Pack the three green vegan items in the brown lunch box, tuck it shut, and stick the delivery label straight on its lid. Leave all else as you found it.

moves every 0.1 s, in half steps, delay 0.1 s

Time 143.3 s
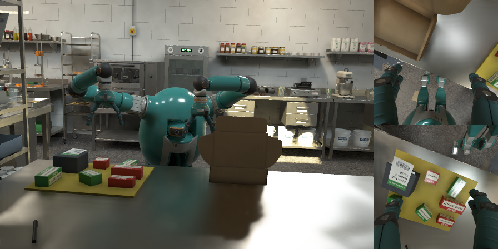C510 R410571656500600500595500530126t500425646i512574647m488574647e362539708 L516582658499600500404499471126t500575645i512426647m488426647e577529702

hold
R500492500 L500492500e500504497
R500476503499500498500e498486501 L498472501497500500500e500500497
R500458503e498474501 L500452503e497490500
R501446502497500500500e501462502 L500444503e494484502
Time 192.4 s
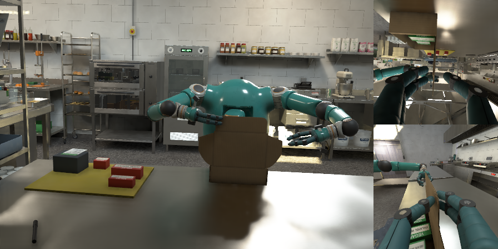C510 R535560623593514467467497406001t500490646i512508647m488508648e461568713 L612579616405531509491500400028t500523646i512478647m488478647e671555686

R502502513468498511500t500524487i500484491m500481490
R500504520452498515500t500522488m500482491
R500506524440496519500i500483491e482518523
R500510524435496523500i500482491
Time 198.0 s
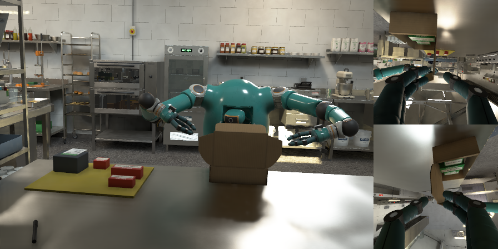C510 R505574630582552477528499596028t500477646i512522646m488522646e462570713 L613579616405531509491500400028t500523646i512478647m488478647e671555686

hold
hold
hold
R512512493502500499500 L483506507500498500500
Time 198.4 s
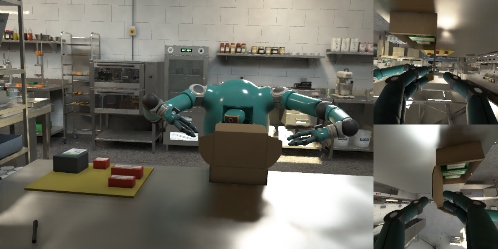C510 R507576629581554476526504596028t500477646i512522646m488522646e463571713 L612579616405531509491500400028t500523646i512478647m488478647e671555686

R528524487t500505500i500496500m500496500 L466514515498496501500t500495500i500504500m500504500
R537528486i500495500 L458516513i500505500m500505500
R533524488501500502500t500505500m500496500 L459514508500498500500t500494500i500505500m500505500
R532522489t500505500i500495500m500495500 L461512504t500495500i500505500m500505500
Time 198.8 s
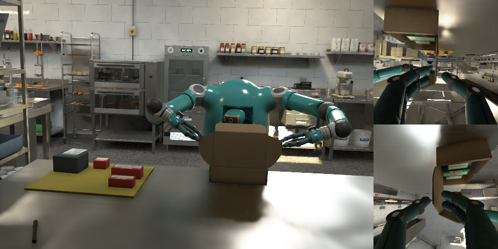C510 R513581626581554477526503597021t500481646i512518647m488519646e466573711 L606581618405530507493499400021t500519646i512481647m488481647e675556688

R529520492t500505500i500495500 L467512502t500495500i500505500m500505500
R518512497t500505500i500495500m500495500 L481508501t500495500i500505500m500505500
Rt500505500i500495500m500495500 Lt500495500i500505500m500505500
R500500500t500505500i500495500m500495500 L500500500t500495500i500505500m500505500
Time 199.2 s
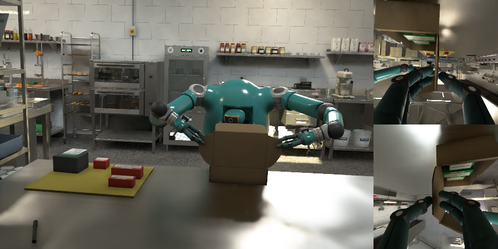C510 R518584625581555477526503597010t500487646i512513647m488514646e468575709 L600583619405531507493500400009t500513646i512487647m488487647e674557687

Rt500505500i500495500m500495500 Lt500495500i500505500m500505500
Rt500505500i500495500m500495500 Lt500494500i500505500m500505500
Rt500505500i500495500m500498500 Lt500499500i500505500m500505500
Rt500504498i500497499m500497499 Lt500496497i500503498m500503498
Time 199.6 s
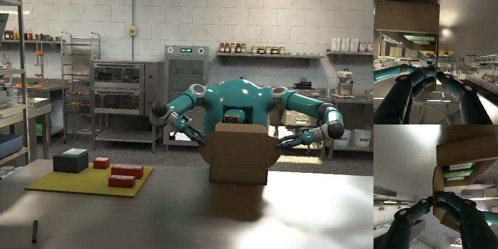C510 R518584625581555477526503597001t500491646i512508647m488510647e469575709 L600583619405531506493500400000t500509646i512492647m488491647e674557687

R501500504500508497500t500510494i500493496m500492496 L499500506500490500500t500490494i500507496m500507496
R503502510500518497500t500515491i500489494m500488494e471516528 L498500511500480500500t500483491i500510494m500511494
R503500518500526500500t500515491m500488494 L499500518500472500500i500510495
R504500519500530500500t500515492i500489495m500488495 L498500521500466500500e566478553
